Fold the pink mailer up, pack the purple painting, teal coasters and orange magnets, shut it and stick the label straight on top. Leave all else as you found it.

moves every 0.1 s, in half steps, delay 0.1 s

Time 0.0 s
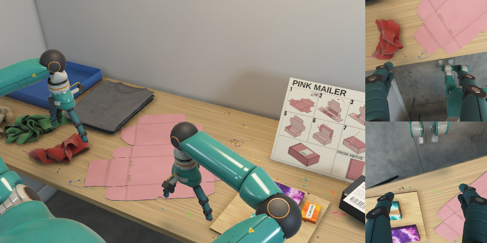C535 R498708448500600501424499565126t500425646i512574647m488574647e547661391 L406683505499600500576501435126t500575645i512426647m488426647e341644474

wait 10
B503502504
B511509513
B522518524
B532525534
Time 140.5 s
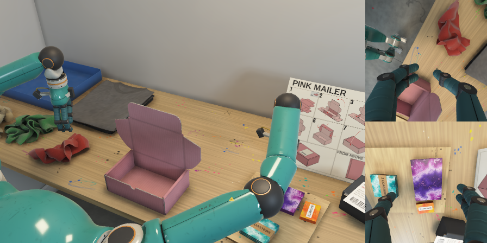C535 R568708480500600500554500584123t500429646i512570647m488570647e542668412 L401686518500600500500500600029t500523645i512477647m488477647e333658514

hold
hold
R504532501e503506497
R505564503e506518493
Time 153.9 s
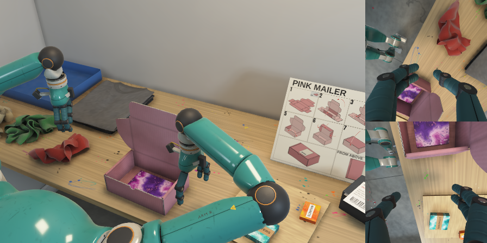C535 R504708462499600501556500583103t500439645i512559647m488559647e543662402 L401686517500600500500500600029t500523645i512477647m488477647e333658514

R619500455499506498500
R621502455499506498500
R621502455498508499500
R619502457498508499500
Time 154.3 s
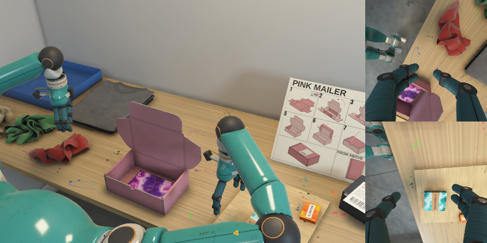C535 R534708451499600500561500579103t500439645i512559647m488559647e544664378 L401686517500600500500500600029t500523645i512477647m488477647e333658514

R612500459500508500500
R571500473501504498500
hold
hold
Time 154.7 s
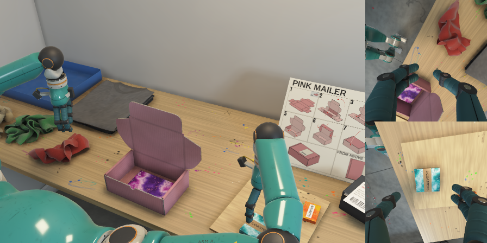C535 R550708446499600500563500577103t500439645i512559647m488559647e542665372 L401686517500600500500500600029t500523645i512477647m488477647e333658514

R498500501
R500506500t500498500i500502500m500502500
R501532502
R503558503
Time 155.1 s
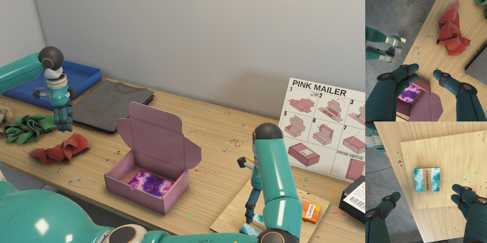C535 R549710446500600500563500577105t500438645i512560647m488560647e542665372 L401686517500600500500500600029t500523645i512477647m488477647e333658514

R505568503
R505566503
R503554503
R502542501
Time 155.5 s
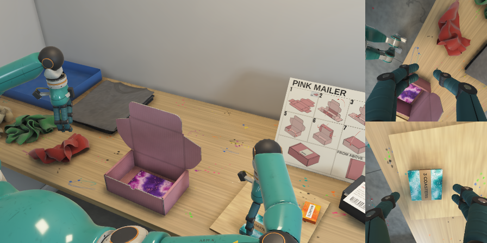C535 R550724447500600500563500577106t500437645i512561647m488561647e543666371 L401686518500600500500500600029t500523645i512477647m488477647e333658514

R500534500
R500530500
R500528500
R500526500
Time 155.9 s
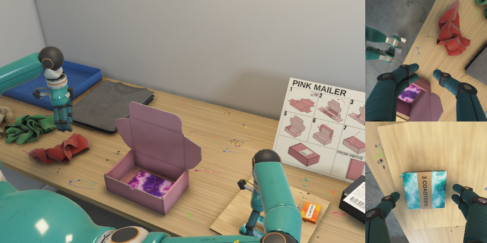C535 R551731447500600500563500577107t500437645i512561647m488561647e543667372 L401686518500600500500500600029t500523645i512477647m488477647e333658514

R500516500
hold
hold
Rt500510500i500492500m500492500
R500500500t500514500i500488500m500489500
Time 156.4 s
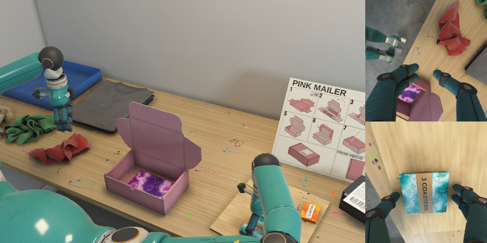C535 R551734447500600501563499577107t500437645i512561647m488561647e543668372 L401686517500600500500500600029t500523645i512477647m488477647e333658514

Rt500512500i500488500m500489500
Ri500488500m500488500
Rt500495500i500498500m500498500
Rt500503501i500493500m500494500
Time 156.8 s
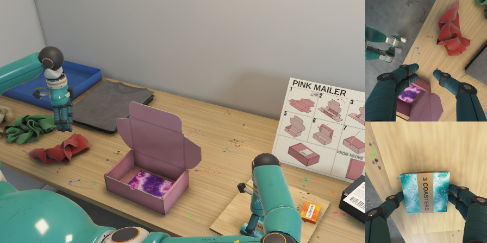C535 R550733447500600501563499577084t500449646i512551646m488550647e543668372 L401686518500600500500500600029t500523645i512477647m488477647e333658514

Rt500513500i500488500m500489500
Rt500518500i500486500m500486500
Rt500517499i500481499m500481499
Rt500521498
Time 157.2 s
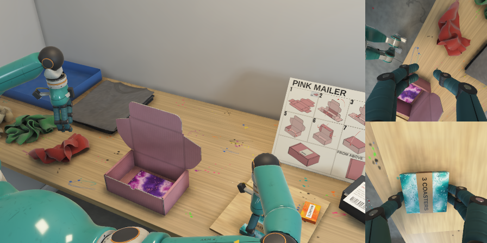C535 R551733447500600501563499577080t500450646i512546646m488546647e543668372 L401686518500600500500500600029t500523645i512477647m488477647e333658514

Ri500481499
R500498500t500522498
R500486500
R500468500
R500446500
R498430501
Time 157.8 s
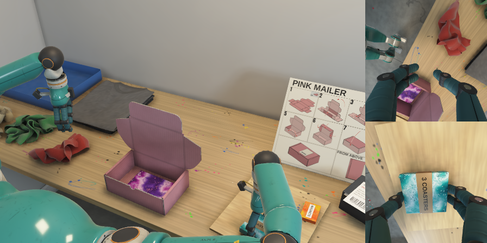C535 R550729447500600500563500577079t500450646i512546647m488546647e543667371 L401686518500600500500500600029t500523645i512477647m488477647e333658514

R484428506
R463438513500498500500
R434458524498496499500e503492528
R409474532498494499500
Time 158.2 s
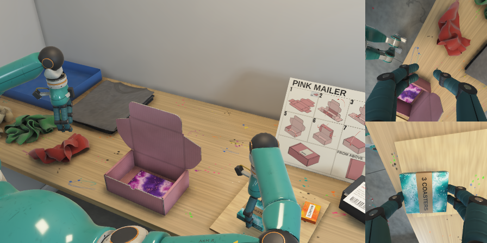C535 R545715448500600500563500578079t500450646i512546647m488546647e543665374 L401686517500600500500500600029t500523645i512477647m488477647e333658514

R398480535500494500500
R393486536499494502500
R393486538499494502500
R393486538502494501500e500490572
